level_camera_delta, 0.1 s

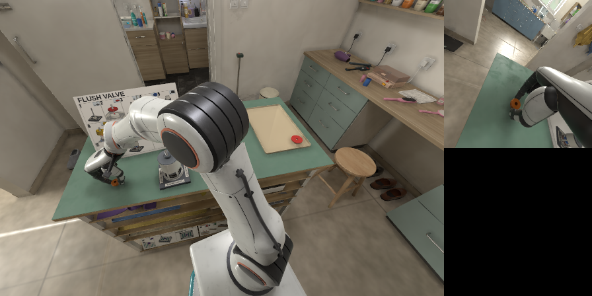R -451 623 368, 0 100 0, -100 0 6, 15, tips 21 42 177, 22 92 178, 9 64 89, -15 61 80, -31 60 72. Camera 647, 0 75 67, 100 0 0

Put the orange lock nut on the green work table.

R500495499500500500502t500499500i500501500m500500500r500500500l501500500
